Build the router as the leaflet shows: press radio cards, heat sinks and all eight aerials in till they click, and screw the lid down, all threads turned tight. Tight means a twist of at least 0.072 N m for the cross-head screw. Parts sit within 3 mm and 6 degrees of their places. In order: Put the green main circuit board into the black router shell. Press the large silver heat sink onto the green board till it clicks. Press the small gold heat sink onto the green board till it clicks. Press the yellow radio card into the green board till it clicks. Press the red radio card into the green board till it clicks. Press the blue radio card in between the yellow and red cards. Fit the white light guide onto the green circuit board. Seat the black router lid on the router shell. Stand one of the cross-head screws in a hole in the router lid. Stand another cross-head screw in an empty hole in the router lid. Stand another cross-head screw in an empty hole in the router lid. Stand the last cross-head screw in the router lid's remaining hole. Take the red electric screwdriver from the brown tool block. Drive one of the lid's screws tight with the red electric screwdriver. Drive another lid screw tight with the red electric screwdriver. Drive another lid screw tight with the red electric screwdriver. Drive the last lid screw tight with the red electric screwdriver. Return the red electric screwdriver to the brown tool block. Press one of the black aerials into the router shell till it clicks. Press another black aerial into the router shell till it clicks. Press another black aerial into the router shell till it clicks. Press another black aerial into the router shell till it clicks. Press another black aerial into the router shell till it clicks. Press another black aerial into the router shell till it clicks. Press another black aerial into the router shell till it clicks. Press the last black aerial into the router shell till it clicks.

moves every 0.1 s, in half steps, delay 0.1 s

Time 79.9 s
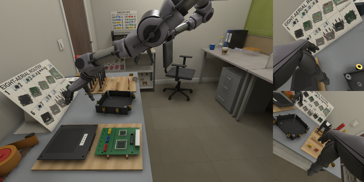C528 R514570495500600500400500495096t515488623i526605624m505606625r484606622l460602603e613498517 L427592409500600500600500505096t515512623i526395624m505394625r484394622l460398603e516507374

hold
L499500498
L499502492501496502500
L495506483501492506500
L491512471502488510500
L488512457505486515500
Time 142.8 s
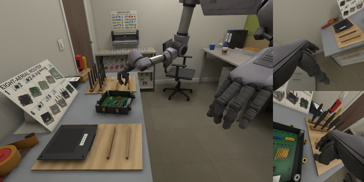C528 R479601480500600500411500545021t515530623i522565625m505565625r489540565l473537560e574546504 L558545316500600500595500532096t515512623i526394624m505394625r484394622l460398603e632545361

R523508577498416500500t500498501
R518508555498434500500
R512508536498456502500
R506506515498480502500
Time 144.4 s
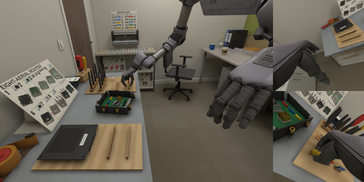C528 R483613493501600500400501495019t515530624i522563625m505564625r489540566l473537560e577536526 L558545316500600500595500532096t515512623i526395624m505394625r484394622l460398603e632545361

Rt500504500i500495500m500496500
Rt500504500i500495500m500496500
Rt500504500i500495500m500496500
Rt500504500i500495500m500496500
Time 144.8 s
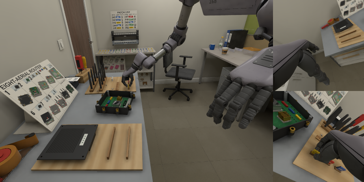C528 R483613494501600500400501495009t515535624i521558625m505559625r489540566l473537560e577536526 L558545316500600500595500532096t515512623i526394624m505394625r484394622l460398603e632545361

Rt500504500i500495500m500496500
Rt500504500i500495500m500495500
Rt500499500i500499500m500495500
Rt500499500m500495500
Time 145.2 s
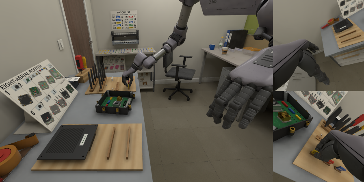C528 R483613493500600500400500495003t515537625i521554626m505554626r489540566l473537560e577536526 L558545316500600500595500532096t515512623i526394624m505394625r484394622l460398603e632545361

Rt501514495i499492497m500495497r500500499l500500499
Rt503529488i499485494m500491494r500500497l500500497
Rt505538480i498481491m500487491
R500492500t505536481m500486491r500500497
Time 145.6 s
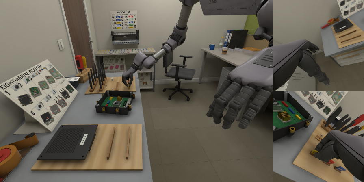C528 R483613494501600500400501495000t515539624i521553626m505553625r489540564l473538557e577536526 L558545316500600500595500532096t515512623i526394624m505394625r484394622l460398603e632545361

R498478500i498480491m500485491r500500497l500500498
R487468488500502500500t506534482l500500498
R471462470i498480490r500500497l500500498
R452456446500504502500r500501497l500500498
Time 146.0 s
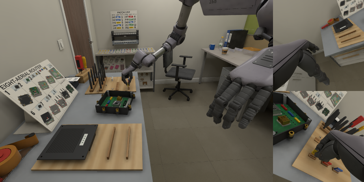C528 R480607491500600500400500496000t514539624i521553626m505553625r489540560l473537555e575536527 L558545316500600500595500532096t515512623i526395624m505394625r484394622l460398603e632545361

R438452426502508504500
R432456409501510506500r500501497l500501498
R434466399501512506500
R440488398499514506500
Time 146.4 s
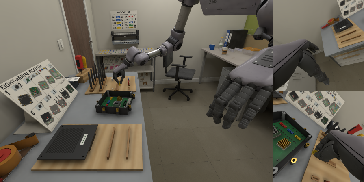C528 R466598472497600500400497504000t514539624i521553626m505553625r488541557l473538553e566545506 L558545316500600500595500532096t515512623i526394624m505394625r484394622l460398603e632545361

R448516401499512506500r500501499l500501499
R460534419501508506500
R474536448502504504500
R485528474r500501500l500501499
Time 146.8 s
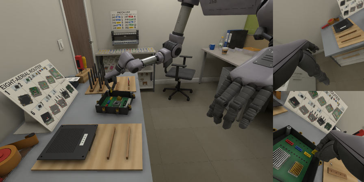C528 R457603455493600501401493510000t514539624i521553626m505553625r488542556l472539552e559547484 L558545315500600500595500532096t515512623i526394624m505394625r484394622l460398603e632545361

R495514493
R500504500
hold
hold
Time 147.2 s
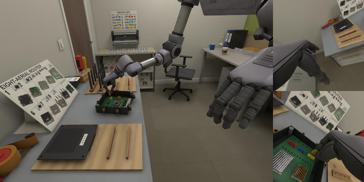C528 R456605454493600501401493510000t514539624i521553626m505553625r488543556l472540551e558547482 L558545316500600500595500532096t515512623i526394624m505394625r484394622l460398603e632545361

R498518502498506500500
R498536502498510498500
R500534500
R502524500500502500500
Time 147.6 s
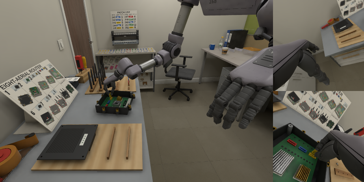C528 R455610454494600500401494514000t514539624i521553625m505553625r488543556l472540551e557547480 L558545316500600500595500532096t515512623i526395624m505394625r484394622l460398603e632545361

R506520503
R512522503
R512520503
hold
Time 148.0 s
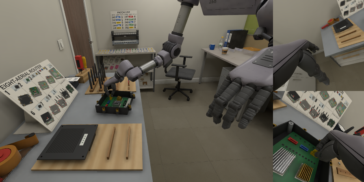C528 R456612454493600500401493515000t515540624i521553626m505553625r488543556l472540551e557547480 L558545316500600500595500532096t515512623i526395624m505394625r484394622l460398603e632545361

hold
R504506500
R500500500t505526489i499484493m500489494
Rt502509497i500494498m500496498
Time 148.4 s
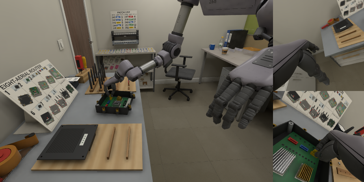C528 R456612454494600500401494515000t515540624i521553626m505553625r488543556l472540551e557547480 L558545316500600500595500532096t515512623i526394624m505394625r484394622l460398603e632545361

R500500500t500499500i500501500m500501500
hold
Ri500501500
Rt500500499m500501500
Rt500498500i500503500m500503500
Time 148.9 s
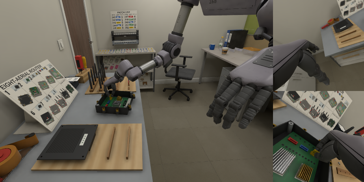C528 R456612454494600500401494515003t515537624i521555626m505556625r488543556l472540551e556547480 L558545316500600500595500532096t515512623i526394624m505394625r484394622l460398603e632545361

Rt500494500i501509500m500507500r500499503l500499502
Rt500493500i501508499m500506500r500499505l500498505
Rt500496500i500504499m500503500r500499505l501498506
R500498500m500501500r500499505l500499505
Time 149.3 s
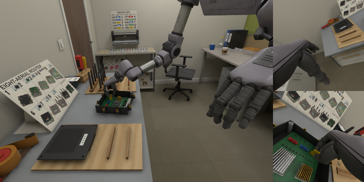C528 R456612454494600500401494515016t515531624i522563625m505562625r488542560l473538555e556547480 L558545316500600500595500532096t515512623i526394624m505394625r484394622l460398603e632545361

R500484502r500499505l500500504
R503470504t500498500i500502500m500503500r500498504l500500502
R514462518500498498500t500497500i500503500m500504500
R525464539500496498500
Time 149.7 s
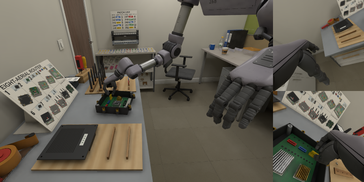C528 R457606455494600500401494514019t514530624i522564625m505564625r489540565l473538559e559547483 L558545315500600500595500532096t515512623i526394624m505394625r484394622l460398603e632545361

R534468571500492498500r500500501
R541472596500490496500
R543486610500488496500
R540500616498488496500
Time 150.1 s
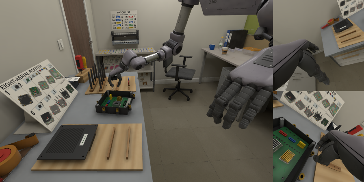C528 R465601475496600500400496507022t514528624i522565625m505566625r489540566l473538559e566544507 L558545316500600500595500532096t515512623i526394624m505394625r484394622l460398603e632545361

R538510615498490496500
R539512612500490496500
R548508605500488496500
R551502593500490498500
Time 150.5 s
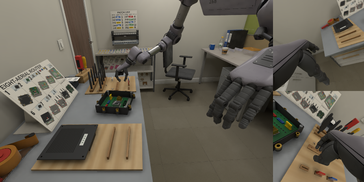C528 R475603499499600500400499499022t514528624i522565625m505566625r489540566l473538559e570529535 L558545316500600500595500532096t515512623i526395624m505394625r484394622l460398603e632545361

R544502570500492498500
R529502542
R514502518500498498500
hold
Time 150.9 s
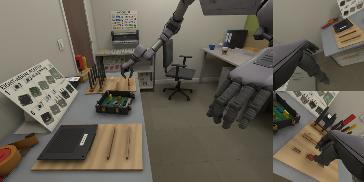C528 R482603510500600500400500495022t514528624i522565625m505566625r489540566l473538559e571518546 L558545316500600500595500532096t515512623i526395624m505394625r484394622l460398603e632545361

hold
R500522500498502500500
R500544500498504500500
R500548498
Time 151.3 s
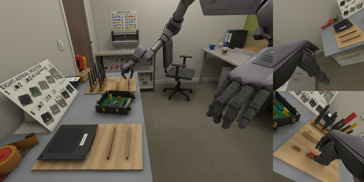C528 R482608510500600499400500496022t514528624i522565625m505566625r489540566l473538559e572523542 L558545316500600500595500532096t515512623i526395624m505394625r484394622l460398603e632545361

R500540498t501501500m500499500
R500522500t501504500i500496500m500495500
hold
Rm500495500
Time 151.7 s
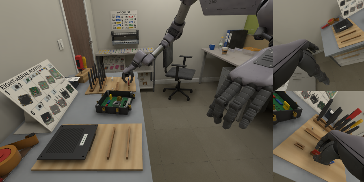C528 R482613510500600499400500496016t515531624i522563625m505562625r489540566l473538559e574527538 L558545316500600500595500532096t515512623i526395624m505394625r484394622l460398603e632545361

Rt500503500i500496500m500495500
Ri500496500m500495500
Rt499503500i500496500m500495500
Rt500503500i500496500m500495500
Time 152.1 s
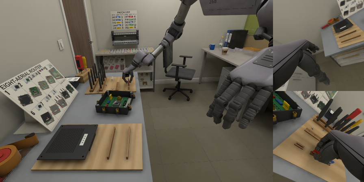C528 R482613510500600499400500496008t515534624i521558625m505556625r489540566l473538559e574527538 L558545316500600500595500532096t515512623i526395624m505394625r484394622l460398603e632545361

Ri500496500m500495500
Rt500503500i500496500m500495500
Rt500499500i500495500m500500499
Rt500501500i500499500m500498499
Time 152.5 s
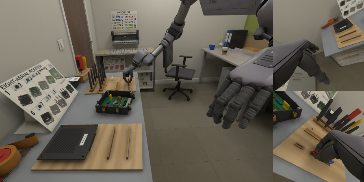C528 R482613510500600499400500496003t515535624i521554625m505553626r489540566l473538559e574527538 L558545316500600500595500532096t515512623i526395624m505394625r484394622l460398603e632545361

Rt501514495i500495497m500493496r500500498l500500499
Rt503527488i499489494m500487493r500500497l500500497
R500498500t505534482i499485492m500483490
R500488498t505532484r500500497
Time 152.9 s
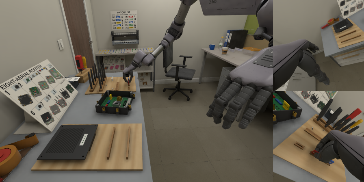C528 R482613510500600499400500496000t515538623i521553624m505552625r489540564l473538557e574527538 L558545316500600500595500532096t515512623i526395624m505394625r484394622l460398603e632545361

R498476496i499484493m500482490r500500497l500500498
R492472479l500500498
R483474456500502500500m500483490r500500497l500500498
R474472428500502502500i499483492l500501498
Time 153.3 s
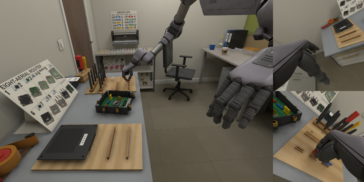C528 R480608505500600500400500497000t515539623i521553625m505551625r489540561l473538554e573527538 L558545316500600500595500532096t515512623i526395624m505394625r484394622l460398603e632545361

R469466410500502502500r500501497l500501498
R466468399500504502500
R463470391502504502500r500501498l500501498
R465476389502504502500
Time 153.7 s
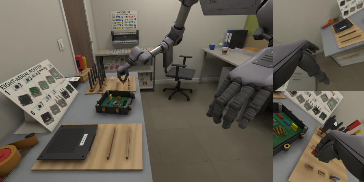C528 R473601483498600500400498499000t515539623i521553625m505551625r488541558l473539552e570539520 L558545316500600500595500532096t515512623i526395624m505394625r484394622l460398603e632545361

R463480387500506502500
R463490391500508504500r500501499l500501499
R459498388501510506500
R459510390502508504500
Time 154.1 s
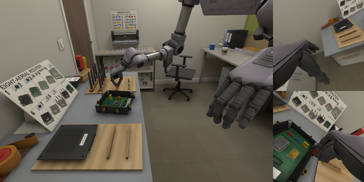C528 R464598458496600500400496505000t515539623i521553625m505551625r488542556l472540551e565548491 L558545316500600500595500532096t515512623i526394624m505394625r484394622l460398603e632545361

R457518394500506504500
R456522400500506504500
R461522411
R472520436500502502500
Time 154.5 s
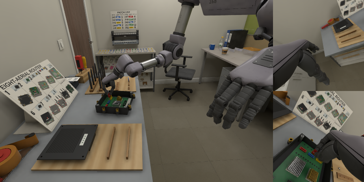C528 R455603436494600501401494509000t515539623i521553625m505551625r488542556l472540551e556546468 L558545315500600500595500532096t515512623i526394624m505394625r484394622l460398603e632545361

R483518462
R492512483
hold
hold
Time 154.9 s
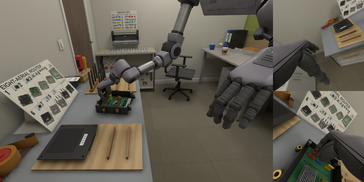C528 R452605431493600501401493510000t515539623i521553625m505551625r488542556l472540551e552544463 L558545316500600500595500532096t515512623i526394624m505394625r484394622l460398603e632545361

hold
R498514502500502502500
R496528503
R498530502500502500500
R500522502
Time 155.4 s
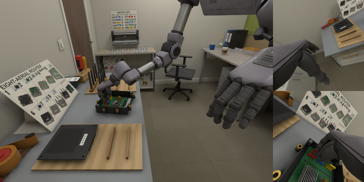C528 R452609431493600501401493511000t515539623i521553625m505551625r488542556l472540551e551544463 L558545316500600500595500532096t515512623i526394624m505394625r484394622l460398603e632545361

R502518500
R504518502
R510522503
R514526504
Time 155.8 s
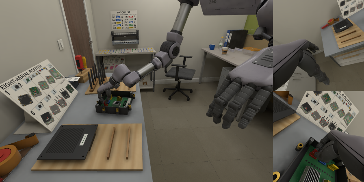C528 R451611431492600501401492511000t515539623i521553625m505552625r488542556l472540551e550543463 L558545316500600500595500532096t515512623i526394624m505394625r484394622l460398603e632545361

R516526504t504529485m500482489r500501499
hold
hold
R506508503
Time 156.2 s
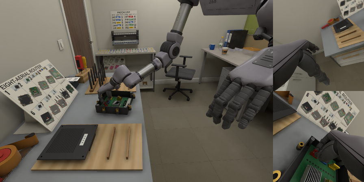C528 R452612431492600500401492511000t515540623i521553625m505552626r488543555l472540551e551543463 L558545316500600500595500532096t515512623i526395624m505394625r484394622l460398603e632545361

R502502502t503522490i499487494m500486492
R502500502t501508497i500495498m500495497
Rt500499500i500501500m500501500
hold
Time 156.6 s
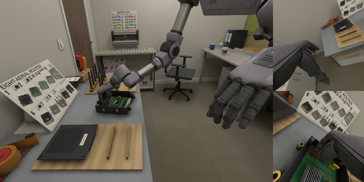C528 R452612431493600501401493511000t515539623i521554625m505553626r488543555l472540551e550543462 L558545316500600500595500532096t515512623i526394624m505394625r484394622l460398603e632545361

Ri500501500
Rt500500499m500500499
Rt500498500i500503500m500503500
Rt500494500i501506499m500507499r500499503l500499502
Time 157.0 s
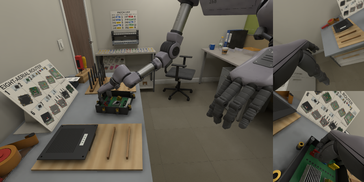C528 R452612431493600501401493511003t515537623i521556625m505555626r488543555l472540551e550543462 L558545316500600500595500532096t515512623i526394624m505394625r484394622l460398603e632545361

Rt500493501i501506500m500508499r500497506l501498505
Rt500496501i500504500m500505499r500498507l501498506
R498498500m500502500r500498506l500498505
R500484500r500499505l500499504
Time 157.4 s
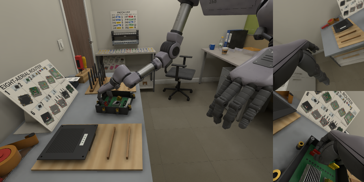C528 R452612431493600501401493511016t515531624i522562625m505561624r489541562l473538556e550543463 L558545316500600500595500532096t515512623i526395624m505394625r484394622l460398603e632545361

R501472506t500498500i500503500m500505501
R511474529t500497501i500504501r500500502l500500502
R519478557
R529478590i500502500m500501500
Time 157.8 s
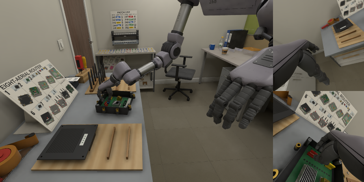C528 R453607436493600501401493511021t515529624i522565625m505566625r489540566l473537559e555546469 L558545315500600500595500532096t515512623i526394624m505394625r484394622l460398603e632545361

R535480611500498500500
R540482620
R541484626500498498500
R543490628500496498500
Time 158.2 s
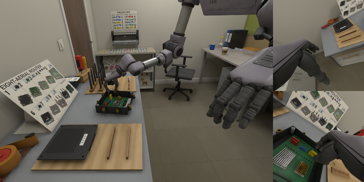C528 R461602460492600500401492510023t515528625i522566625m505566625r489540566l473537559e565547494 L558545316500600500595500532096t515512623i526394624m505394625r484394622l460398603e632545361

R541496628500496498500
R541502626500496496500
R537506623500492496500
R537508627501488494500
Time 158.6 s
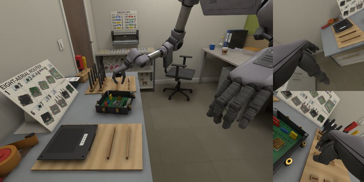C528 R471602488494600500400494506023t515528625i522566625m505566625r489540566l473537559e570536526 L558545315500600500595500532096t515512623i526394624m505394625r484394622l460398603e632545361

R535506625499488494500
R531502623499488494500
R527498610501490494500
R522498585500494496500
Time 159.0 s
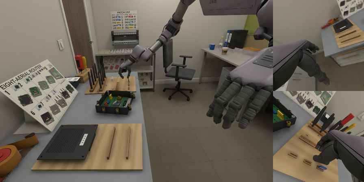C528 R478603515499600500400499497023t515528625i522566625m505566625r489540566l473537559e567513550 L558545316500600500595500532096t515512623i526395624m505394625r484394622l460398603e632545361

R515502558500496498500
R509504529
hold
hold
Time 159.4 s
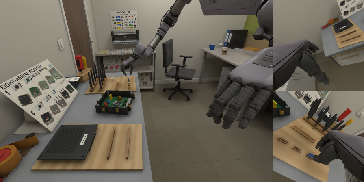C528 R481603526500600500400500494023t515528625i522566625m505566625r489540566l473537559e566506554 L558545316500600500595500532096t515512623i526395624m505394625r484394622l460398603e632545361

hold
R500522500500504500500
R500544498500506500500
R503548494
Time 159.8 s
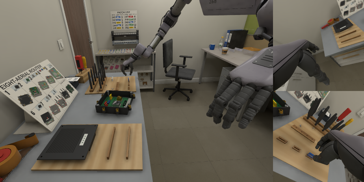C528 R481606526500600500400500496023t515528625i522566625m505566625r489540566l473537559e568513550 L558545316500600500595500532096t515512623i526394624m505394625r484394622l460398603e632545361

R500540498t500504499i500499500m500498500
R500522502t500507499i500496500m500495500
Rt500506500
Rt500504500i500496500m500495500
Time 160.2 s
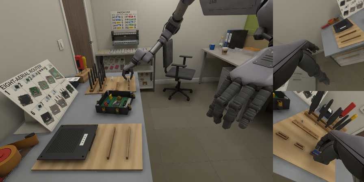C528 R481613526500600500400500497016t515532624i522564625m505563625r489540566l473537559e570519545 L558545316500600500595500532096t515512623i526394624m505394625r484394622l460398603e632545361

R500500500t500503500i500496500m500495500
Rt500504500i500496500m500495500
Rt500504500i500495500m500495500
Rt500504500i500495500m500495500
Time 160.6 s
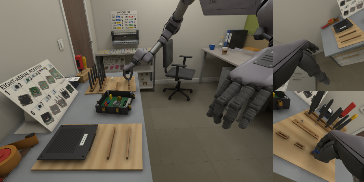C528 R481613526500600500400500497006t515537624i522559625m505557625r489540566l473537559e570519545 L558545316500600500595500532096t515512623i526394624m505394625r484394622l460398603e632545361

Rt500504500i500495500m500495500
Rt500499500i500495500m500500499
Rt500502499i500499500m500498499
Rt502516494i500494497m500492496r500500499l500500499
